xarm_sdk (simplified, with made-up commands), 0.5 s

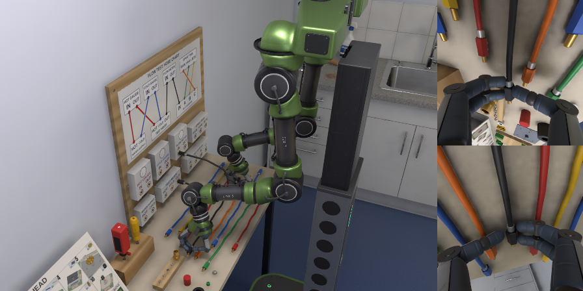R 352 -166 854, 16 -27 -95, 99 -3 17, 18, tips 0 -17 128, 12 18 131, -12 18 131. L 336 334 881, 27 26 -93, -96 0 -28, 7, tips 0 10 125, 12 -13 131, -12 -14 131. Base. Camera -260 1354 2106, 36 -76 -54, -91 -42 -1
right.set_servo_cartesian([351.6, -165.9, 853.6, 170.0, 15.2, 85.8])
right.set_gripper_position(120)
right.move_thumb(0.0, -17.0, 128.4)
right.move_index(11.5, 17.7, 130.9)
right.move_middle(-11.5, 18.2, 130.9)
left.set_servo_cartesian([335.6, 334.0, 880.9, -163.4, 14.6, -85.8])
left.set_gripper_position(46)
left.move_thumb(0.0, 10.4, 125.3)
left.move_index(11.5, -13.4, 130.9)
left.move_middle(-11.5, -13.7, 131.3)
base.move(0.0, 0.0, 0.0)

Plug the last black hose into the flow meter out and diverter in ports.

right.set_servo_cartesian([352.5, -166.2, 846.8, 169.6, 15.2, 85.7])
right.set_gripper_position(52)
right.move_thumb(0.0, -11.5, 127.6)
right.move_index(11.5, 11.3, 128.8)
right.move_middle(-11.5, 11.5, 129.2)
left.set_servo_cartesian([335.8, 333.8, 881.0, -163.5, 14.6, -85.8])
left.set_gripper_position(0)
left.move_thumb(0.0, 0.5, 119.4)
left.move_index(11.5, -1.4, 123.8)
left.move_middle(-11.5, -0.7, 123.3)
base.move(-0.1, 0.0, 0.0)
